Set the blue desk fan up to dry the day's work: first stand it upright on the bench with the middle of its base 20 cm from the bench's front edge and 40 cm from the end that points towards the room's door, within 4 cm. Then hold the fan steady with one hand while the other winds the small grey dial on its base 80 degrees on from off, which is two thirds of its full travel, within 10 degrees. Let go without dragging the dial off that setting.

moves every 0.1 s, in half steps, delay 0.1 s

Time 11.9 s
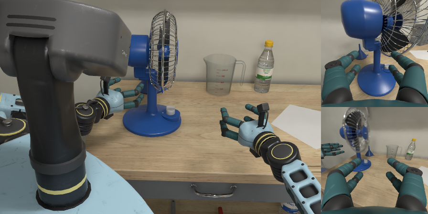C529 R553623456470504595595500530056t519464631i519536631m481536631r481464631e573620327 L478626500550502587587500450070t519543631i519457632m481457632r481543632e382601428

R499554497e499558502 L500554496e502558501
R499556497e499558502 L500554496e502558504
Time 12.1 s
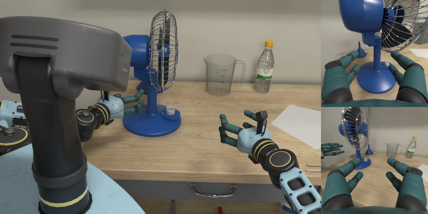C529 R553628456470505595595500530056t519464631i519536631m481536631r481464631e573625327 L478631500550502587587500450070t519543631i519457632m481457632r481543632e382606428

R499556497e499558502 L500556496e502558504
R499556497e499558502 L501554498e502558504
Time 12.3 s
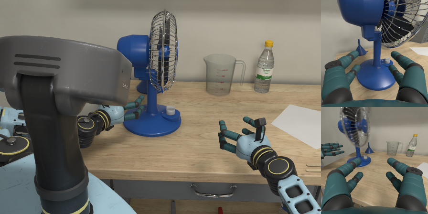C529 R553633456470504595595500530056t519464631i519536631m481536631r481464631e573630327 L478636500550502587587500450070t519543631i519457632m481457632r481543632e382611428

R500552496e499556502 L501552498e502558501
R500548496e500552500 L499548497e502554501
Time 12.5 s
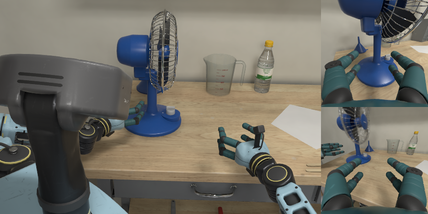C529 R553638456470504595595500530056t519464631i519536631m481536631r481464631e573635327 L479641500550502587587500450070t519543631i519457632m481457632r481543632e382617428

R500540496e502544501 L499540497e498552499
R499528497e502532501 L499528497e498542499
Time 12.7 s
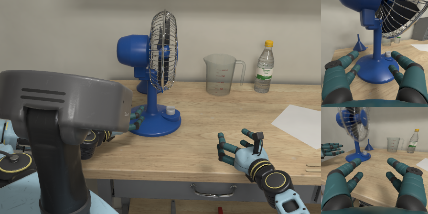C529 R553642456470504595595500530056t519464631i519536631m481536631r481464631e573639327 L479645500550502587587500450070t519543631i519457632m481457632r481543632e382621428

R499516497e501520503 L499516497e500526500
hold
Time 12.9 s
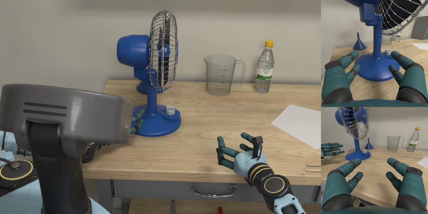C529 R553644456470504595595500530056t519464631i519536631m481536631r481464631e574641327 L479647500550502587587500450070t519543631i519457632m481457632r481543632e381624428

hold
hold
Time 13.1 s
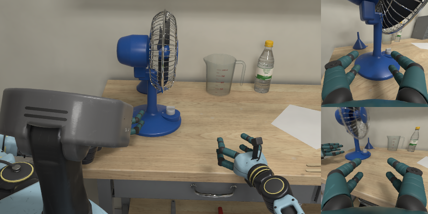C529 R553644456470504595595500530056t519464631i519536631m481536631r481464631e574641327 L478647500550502587587500450070t519543631i519457632m481457632r481543632e381624427

L512498512
L523498528
L534498541
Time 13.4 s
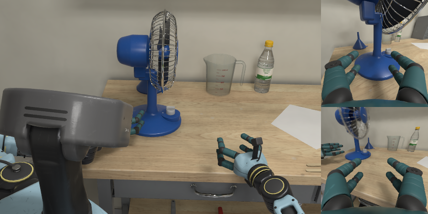C529 R553644456470504595595500530056t519464631i519536631m481536631r481464631e574641327 L479647501550502587587500450070t519543631i519457632m481457632r481543632e383624430

L538500546500498500500
L539500548
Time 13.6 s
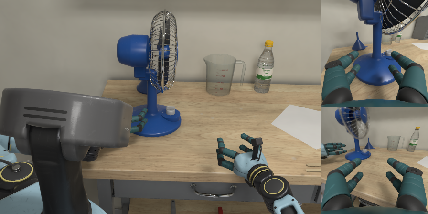C529 R553644456470505595595500530056t519464631i519536631m481536631r481464631e574641327 L483647505550502587587500450070t519543631i519457632m481457632r481543632e387624433

L541500549
L540498551
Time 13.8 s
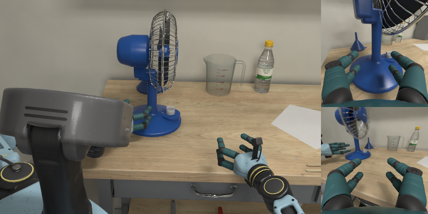C529 R553644456470505595595500530056t519464631i519536631m481536631r481464631e574641327 L487647511549502587587500451070t519543631i519457632m481457632r481543632e391625437

L537498552t500495500i500504500m500504500r500496500
L532498549
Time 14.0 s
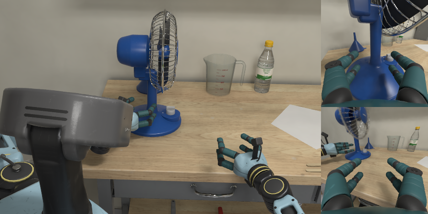C529 R553644456470505595595500530056t519464631i519536631m481536631r481464631e574641327 L491647516549502587587500451068t519542631i519458632m481458632r481542632e395625440

L526498546t500490500i500509500m500509500r500491500
L521498535t500495500i500504500m500504500r500496500
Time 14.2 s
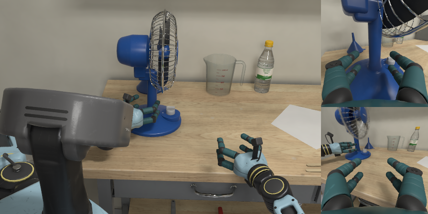C529 R553644456470505595596500530056t519464631i519536631m481536631r481464631e574641327 L493647519549502587587500451062t519539631i519460632m481460632r481540632e399625442

L516498528t500495500i500504500m500504500r500496500
L510498515i500504499m500504499r500496499
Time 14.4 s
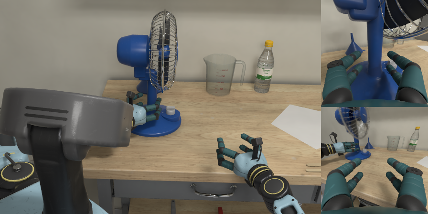C529 R553644456470505595595500530056t519464631i519536631m481536631r481464631e574641327 L495647523549502587587500451055t519534631i519464632m481464632r481536632e401625443

Lt500487498i500519496m500519496r500481496
Lt500494499i500508499m500508499r500492499
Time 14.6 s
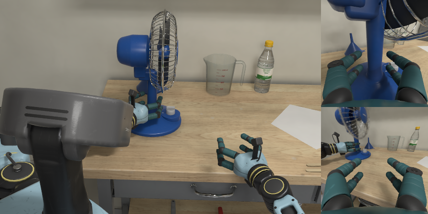C529 R553644456470505595595500530056t519464631i519536631m481536631r481464631e574641327 L496647524549502587587500451050t519532631i519466631m481466631r481534631e402625444

Lt500486496i500520495m500520495r500481495
Lt500497501i500502501m500498501r500503501
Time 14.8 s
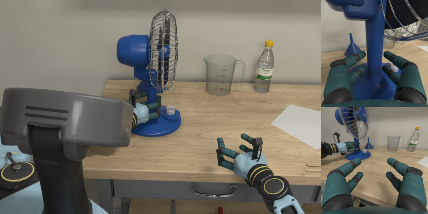C529 R553644456470504595595500530056t519464631i519536631m481536631r481464631e574641327 L496647524549502587587500451031t519524630i519477630m481476630r481524630e402625444

Lt500501501i500497501
Lt500493499i500514497m500515497r500485497
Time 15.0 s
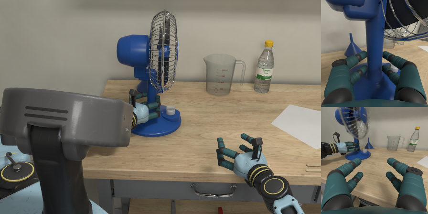C529 R553644456470504595595500530056t519464631i519536631m481536631r481464631e574641327 L496647524549502587587500451031t519524630i519477630m481475630r481525630e402625444

Lt500481493i500531487m500532487r500468487
Lt500473488i500540478m500541478r500459478
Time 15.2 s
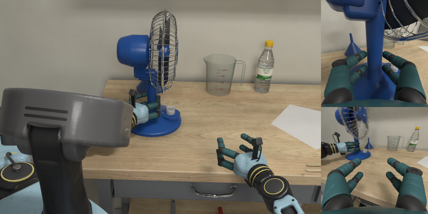C529 R553644456470504595595500530056t519464631i519536631m481536631r481464631e574641327 L495647524549502587587500451029t519523630i519478630m481477630r481524630e402625444

Lm500539478
L499494497
L499488497
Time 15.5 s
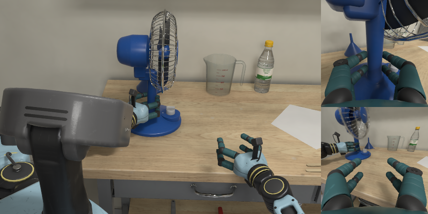C529 R553644456470504595595500530056t519464631i519536631m481536631r481464631e574641327 L496647524549502587587500451026t519522630i519479630m481478630r481523630e402625444

L499476497
L499466497
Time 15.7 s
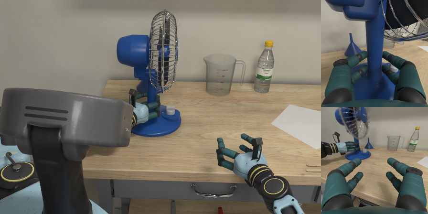C529 R553644456470505595595500530056t519464631i519536631m481536631r481464631e574641327 L496647524549503587587500451026t518522630i519479630m481478630r481523630e401625443

L499454497
L500448496
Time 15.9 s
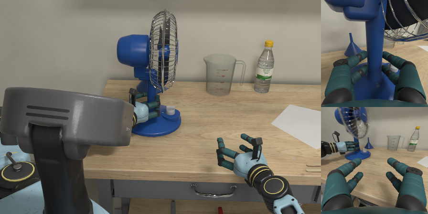C529 R553645457470505595595500530056t519464631i519536631m481536631r481464631e574641326 L495646525549503587587500451026t518522630i519479630m481478630r481522630e401625443

L499452490
hold
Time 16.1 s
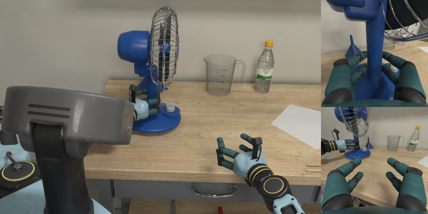C529 R553644456470505595595500530056t519464631i519536631m481536631r481464631e574641326 L495641525549503587587500451026t518521629i519479630m481479630r481521630e400624443

hold
L500488496
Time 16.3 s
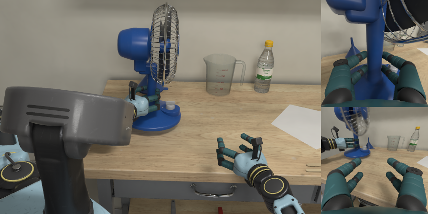C529 R553644456470505595595500530056t519464631i519536631m481536631r481464631e574641326 L495640524549503587587500451026t518521629i519479630m481479630r481522630e400624443

hold
L501488494501502498500
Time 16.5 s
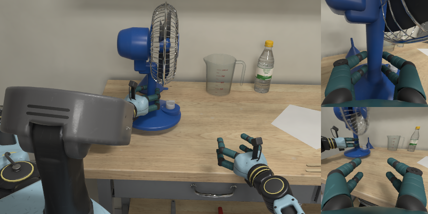C529 R553644456470505595595500530056t519464631i519536631m481536631r481464631e574641326 L495640525549503587587500451026t518521629i519479630m481479630r481521630e400624443

L511488485501510498500
L523488481501520498500
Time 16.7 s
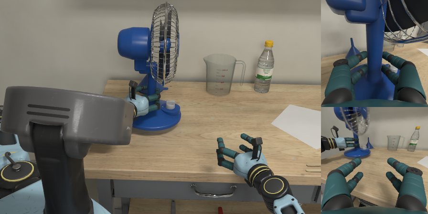C529 R553644456470505595595500530056t519464631i519536631m481536631r481464631e574641326 L496640524550503586586500450026t518521629i519479630m481479630r481521630e400624443

L537490473503532499500
L546488469503540499500
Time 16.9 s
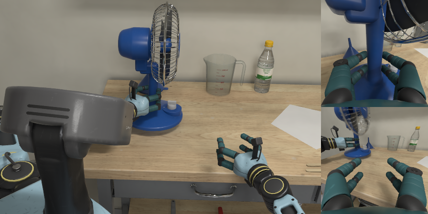C529 R553644456470505595595500530056t519464631i519536631m481536631r481464631e574641326 L498640523555502583583500445026t518521629i519479630m481479630r481521630e400624443

L551488465503546499500
L553486466501546498500
